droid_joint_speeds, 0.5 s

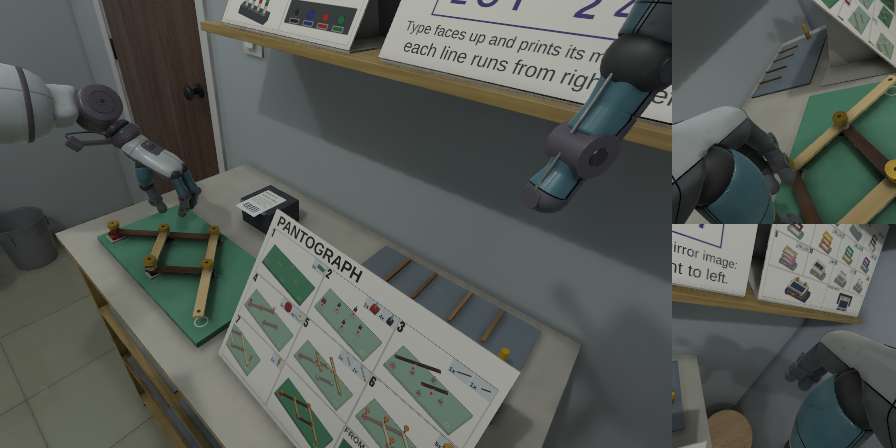R joints 149 38 -81 117 -92 115 -78, 590 -99 522, 0 -1 -100, 87 -50 0, 119, tips 21 -14 152, 30 130 154, 6 130 155. L joints 108 111 -94 103 127 -53 -63, 442 673 119, 3 -4 -100, -78 62 -5, 32, tips 21 -32 153, 33 -84 154, 9 -84 154. Torso joints 435. Base. Camera 334 -136 609, 48 66 -58, 83 -56 6

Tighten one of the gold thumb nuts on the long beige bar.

[0.00, 0.00, 0.00, 0.00, 0.00, 0.00, 0.00, 0.00, 0.000, 0.000, 0.000, 0.000, 0.000, 0.000, 0.000, 0.000, 0.000, -0.47, 0.10, 0.27, 0.38, -0.95, 0.68, 1.74, 0.73, 0.000, 0.000, 0.000, 0.000, 0.000, 0.000, 0.000, 0.000, 0.000, 0.000, 0.000, 0.000, 0.000]
